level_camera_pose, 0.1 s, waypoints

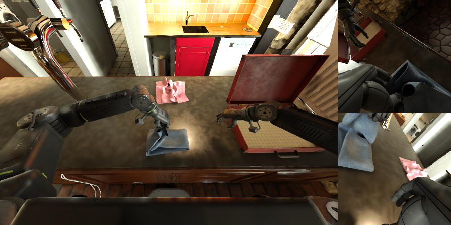R 287 503 316, 0 100 0, -77 0 64, 40, tips 12 13 104, 17 66 105, 3 66 105, -11 66 102, -23 68 92. L -42 479 284, -19 98 -1, -98 -19 -1, 0, tips 17 -42 101, 21 -57 105, 3 -53 105, -10 -46 101, -23 -51 92. Base. Head 0 52. Camera 636, 0 79 61, 100 0 0
R572626329500600500423500564040t500500500i500500500m500500500r500500500l500500500 L489620321481598499402481499000t500500500i500500500m500500500r500500500l500500500 B500500500 E500500

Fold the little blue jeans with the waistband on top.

R572626329500600500423500564041i500501500l500499500 L499624321480598499402480499000t502472480i496524490m501510496l500499500 B500499500
